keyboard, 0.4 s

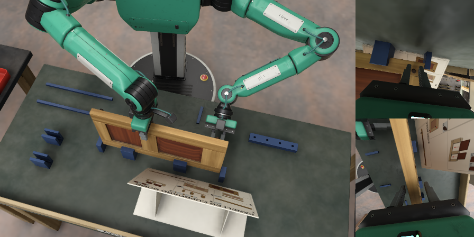R -105 994 491, 0 100 -1, -27 -1 -96, 51. L 130 1173 492, -23 46 -86, 97 0 -26, 21. Base. Camera 1244, -1 88 47, 100 1 0

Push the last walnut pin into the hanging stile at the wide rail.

L> s1 x21
